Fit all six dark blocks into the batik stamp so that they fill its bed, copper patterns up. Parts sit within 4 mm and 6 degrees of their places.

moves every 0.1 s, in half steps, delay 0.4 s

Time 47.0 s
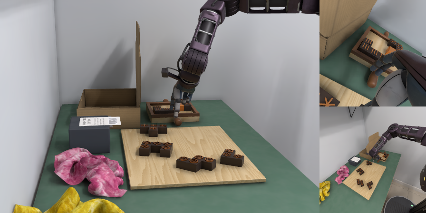C516 R513596568480598499496500600066t513500605i520579605m505579605r491533555l482533549e554510590

R490502490
hold
hold
hold
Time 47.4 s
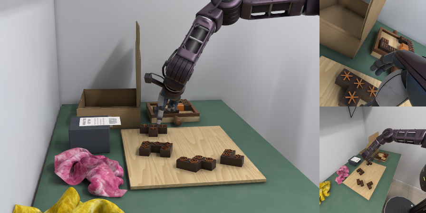C516 R501598557475597500502500600066t513500605i520579605m505579605r491533555l482533549e551516571

R502508499
R502516499
R502526499
R502528499
R502522499
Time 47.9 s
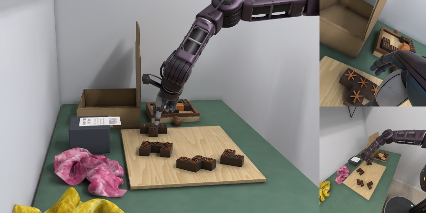C516 R500598556475597501502500600066t513500605i520579605m505579605r491533555l482533549e551517569

R502512499t500505500i500494500m500495500l501499501
hold
Ri500495500m500495500
Rt500504500i500495500m500495500
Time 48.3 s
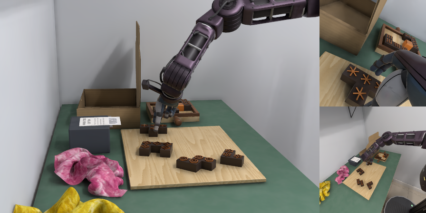C516 R500603556475597501502500600066t513500605i520579605m505579605r491533555l482533549e552521568

Rt500504500i500495500m500495500
Rt500504500i500495500m500495500
Rt500501500i500499500m500499500
Rt500508500i500497500m500497499l500500499
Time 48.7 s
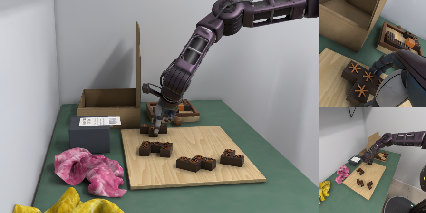C516 R500605556475597501502500600058t513504605i520574605m505574605r491533555l482533550e552523568

Rt500516499i500494500m500494499r500500498l500500498
Rt501520498i499491499m500492498l501500498
Rm500491498r500500497l501500498
R502490499t501519498i499489499m500490498l501500498
R502478499r500500498
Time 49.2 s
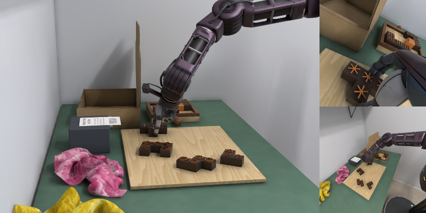C516 R500605556475597501502500600053t513505605i520570605m505570606r491533555l482533550e552523568

R502462499r500500498l500500498
R504452502
R512458513498498501500r500500498l500500498
R524474529e498458537
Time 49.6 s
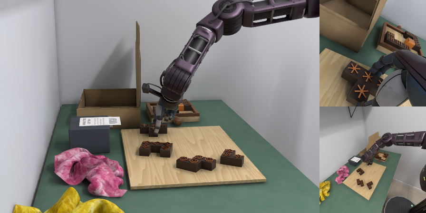C516 R500604556475597501502500600050t513507605i520570605m506570605r492533553l483533547e552522568

R543482560500496500500t502520498r500501498l500501498
R558482587502494499500
R562486609502492499500
R556494618500492500500
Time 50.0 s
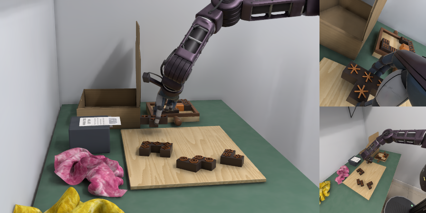C516 R501597557474597500502500600050t513507605i520569605m506570605r492533551l482533546e551516572

R540498620500492500500r500501499l500501499e543492618
R523498620500492500500e554510619
R501500624502492499500e561528612
R482500626502492499500e564534599
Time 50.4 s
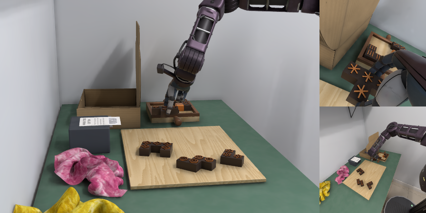C516 R509593570474597499498500600050t513507605i520569605m506570605r492534549l482534544e553507589

R467500622500492500500r500501499
R461500614501492502500
R468502587501494502500
R476500555501496502500e524530522
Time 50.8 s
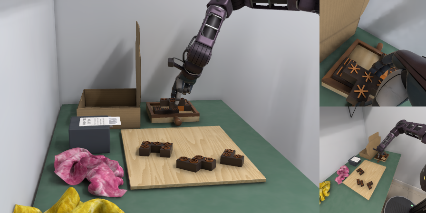C516 R516593598474597497491501600050t513507605i520569605m506570605r492535548l482535543e564508612

R488498524e518530517
hold
hold
R500498497
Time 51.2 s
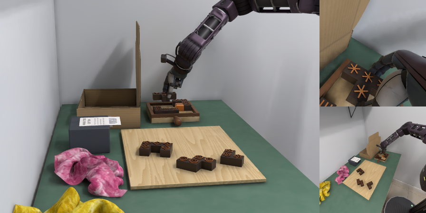C516 R509594620475597496486500599050t513507605i520569605m506570605r492536547l482535543e572512623

hold
R499500498
R499502498500500503500
R499504498
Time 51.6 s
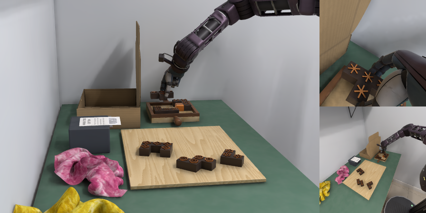C516 R507594624475597496485500599050t513507605i520569605m506570605r492536547l482535543e574515625

R502506499500500503500
R502508499
R502510499
R500514497
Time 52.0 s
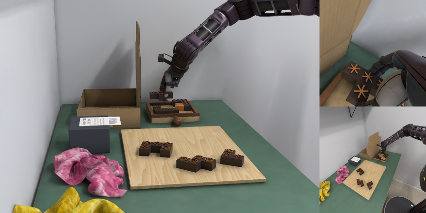C516 R507595624474596496485500599050t513507605i520569605m506570605r492536547l482535543e574516625

R500516497e502520499
R503518498
R506518501
R504514499
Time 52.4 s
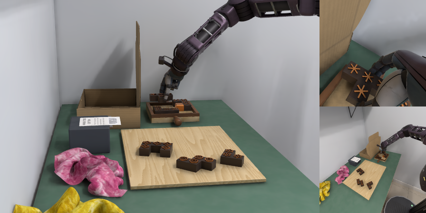C516 R507596624473596496485500599050t513507605i520569605m506570605r492536547l482535543e574517624

R502510499
hold
hold
R502490499
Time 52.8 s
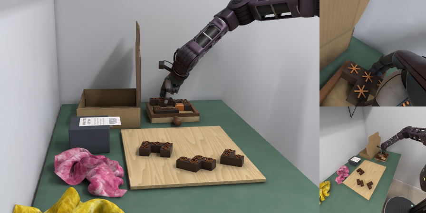C516 R507601624473596496485500599050t513507605i520569605m506570605r492536547l482535543e574520624

R502480499
R502470499
R500466497
R500472497501500492500
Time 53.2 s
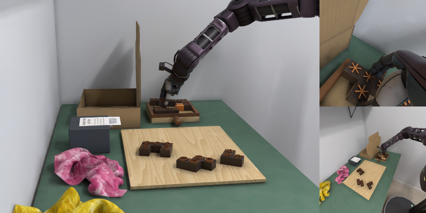C516 R507601624473596496485500599050t513507605i520569605m506570605r492536547l482535543e574521623

R499482498501500484500
R499490498502500486500
hold
hold
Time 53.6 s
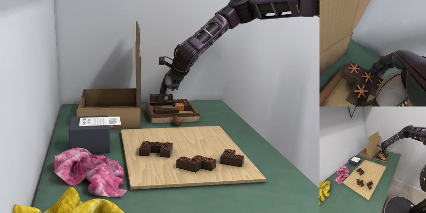C516 R507596624473596496485500599050t513507605i520569605m506570605r492536547l482535543e575519625

hold
R502504499500500510500
R503508498499500516500
R504512499500500513500
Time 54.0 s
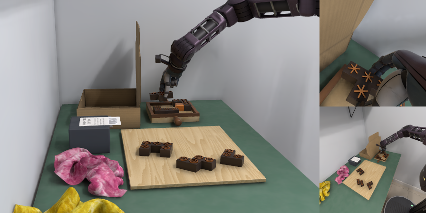C516 R507595624480598496486501599050t513507605i520569605m506570605r492536547l482535543e574517624

R503512498
R502516499
R502518499
R502518499
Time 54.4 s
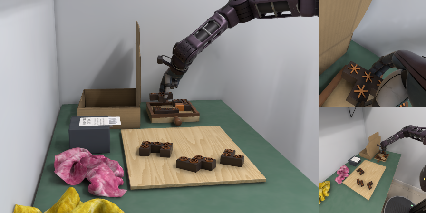C516 R507596624474597496485500599050t513507605i520569605m506570605r492536547l482535543e575518625

R503518498
R503512498
R502506499e498498497
hold
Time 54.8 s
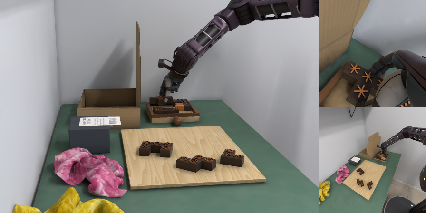C516 R507599624473596496486500599050t513507605i520569605m506570605r492536547l482535543e574520624

hold
hold
R502490499
R502480499
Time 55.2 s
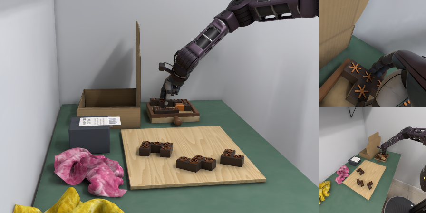C516 R507602624473596496485500599050t513507605i520569605m506569605r492536547l482535543e574521623

R502470499
R502466499
R499470498500500490500
R499480498501500482500
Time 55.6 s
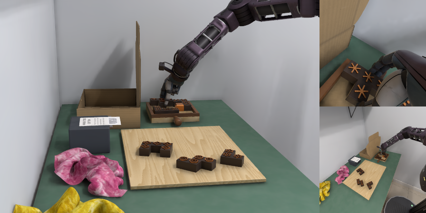C516 R507601624473596496485500599050t513507605i520569605m506570605r492536547l482535543e574521623

R498490497501500484500
hold
hold
R504498499
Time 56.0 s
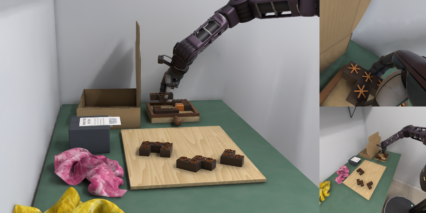C516 R507595624477597496486500599050t513507605i520569605m506570605r492536547l482535543e575518625

Ri500490499m499491499
R503500500499500506500
R503500500499500516500
R504502499499500518500
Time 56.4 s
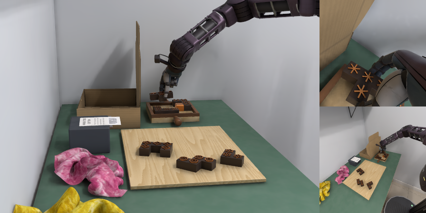C516 R507595624482598496486501599050t513507605i520569605m506570605r492536547l482535543e573517623

R503504498
R502508499
R502512499501500502500
R502514499
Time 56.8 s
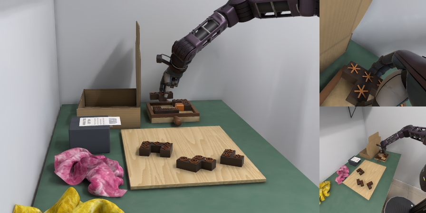C516 R507595624476597496485500599050t513507605i520569605m505570605r492536547l482535543e574518624

R502516499e495504494
R503518498e490502490
R503520498e494506492
R503516498
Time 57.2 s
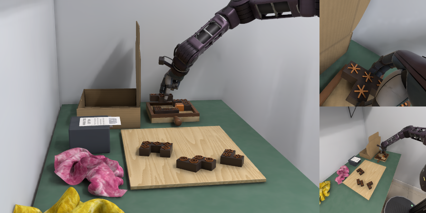C516 R507597624473596496485500599050t513507605i520569605m505570605r492536547l482535543e575519625

R503508500
R502504499
hold
hold
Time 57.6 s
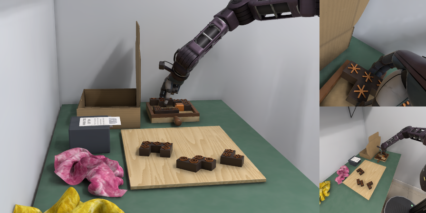C516 R507601624473596496485500599050t513507605i520569605m505570606r492536547l482535543e574520623

R502494499
R502482499
R500470500
R502464499499500498500
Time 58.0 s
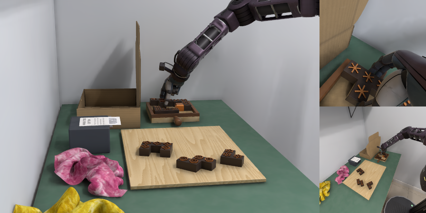C516 R507602624472596496486500599050t513507605i520569605m505569605r492536547l482535543e574521623

R500470497500500490500
R499480498501500484500
hold
R500496497501500494500
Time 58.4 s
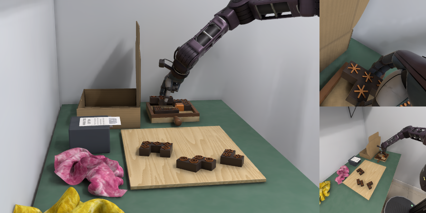C516 R507598624473596496485500599050t513507605i520569605m505569606r492536547l482535543e575519624

hold
hold
hold
R500502497500500507500
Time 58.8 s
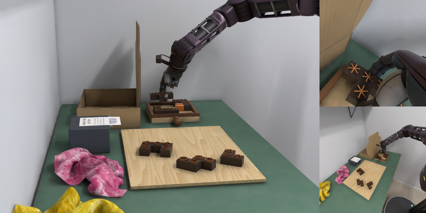C516 R507595624480598496485501599050t513507605i520569605m505569606r492536547l482535543e574517624

R500506497501500512500
R503510498
R503512498
R503516498
R502518499
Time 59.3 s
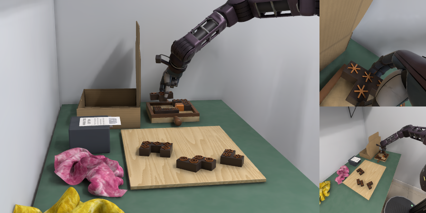C516 R507595624480598496486501599050t513507605i520569605m505569606r492536547l482535543e574517624

R502518499
R503518500
R504512499
R503506498
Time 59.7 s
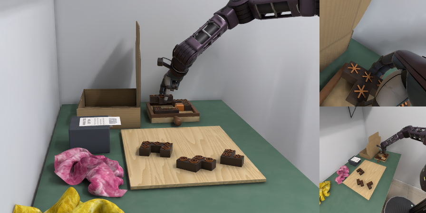C516 R507598624476597497486500599050t513507605i520569605m505569606r492536547l482535543e574519624

hold
hold
R502494499
R503486498
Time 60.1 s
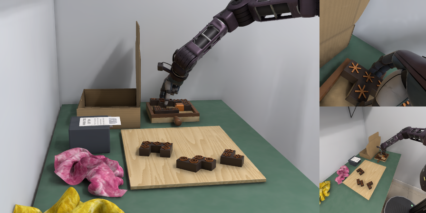C516 R507602624476597497486500599050t513507605i520569605m505569606r492536547l482535543e573521623

hold
R502492496
hold
hold
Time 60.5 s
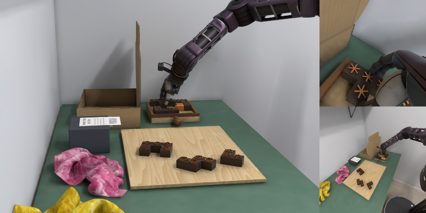C516 R507601624476597497486500599050t513507605i520569605m505569606r492536547l482535543e573521623

hold
hold
hold
R502502499
R502508499e492498493
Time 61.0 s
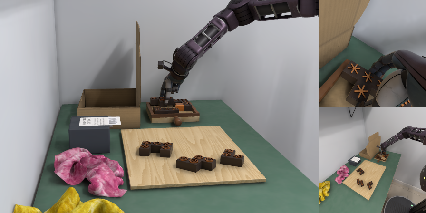C516 R507600624476597497486500599050t513507605i520569605m505569606r492536547l482535543e574520623

R502510499e492502493
R500506500
R502504499
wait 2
Rt500510500i499495500m500496500
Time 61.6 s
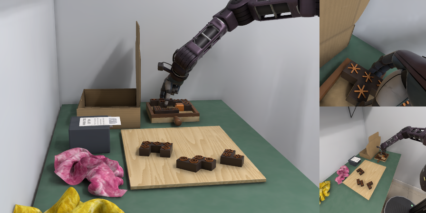C516 R507601624476597497486500599050t513507605i520569605m505569606r492536547l482535543e573520622

Rt500501500i500500501m500500501
Rt500498500i500502500m500502500
Rt500496500i500504500m500505500
Rt500496500i500505499m500505500
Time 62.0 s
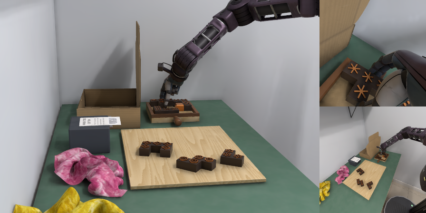C516 R507602624476597497486499599050t513507605i520569605m505569605r492536547l482535543e573521622

hold
Rt501500500m500505501
Rt500501500m500505501
R500498500m500506501
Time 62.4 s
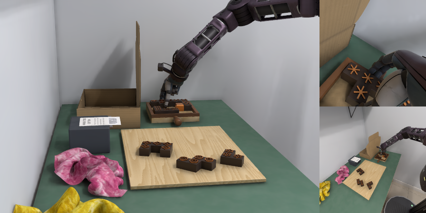C516 R507602624476597497486499599056t513503605i520572605m505570605r492536547l482535543e573521622

R500492500
R500482500m499505500
R502468499i500501501m500501500r500500501l500500501
R506468491500498500500t499511500i500493501m500489500r500498509l501498508
R510478477500494500500i500494501
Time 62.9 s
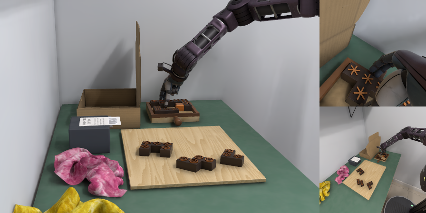C516 R507601624476597497486500599061t513502605i520575605m506575606r492536547l482535543e573521622

R518492451500488497500t499506500i500494500m500493500
R527498420501480494500t500504500i500497500m500499499r500500501l500500501e492492493
R535498394501474492500i500497500m500497500e484490485
R542498379503470490500i500499499m500497499
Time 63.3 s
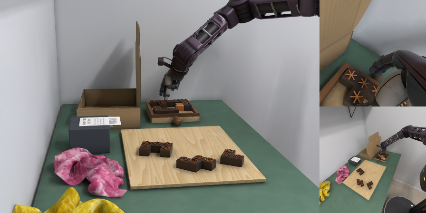C516 R507597623476597496485500599053t513507605i520572606m505572606r492534552l482533547e574518624

R543498378503468490500t501509499i499496499m500493499r500500499l500500499
R544498375504468492500t500503499m500498499r499500500l500501500
R545500374504468492500t500509498i500494499m500496499r500500499l500500499e460494450
R544500375504468492500t499496500i501500500m500502500r500500501l500500501e448474431
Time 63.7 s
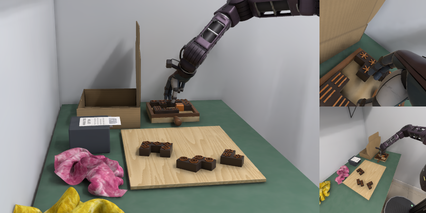C516 R513596606480598494471500596042t513513605i520568606m505567606r492534555l482533550e573517623

R542498373504468492500m500502501e443468410
R542500373504468492500t500494501m500503501e446468401
R544498375504468492500e451472392
R545500376507468492500
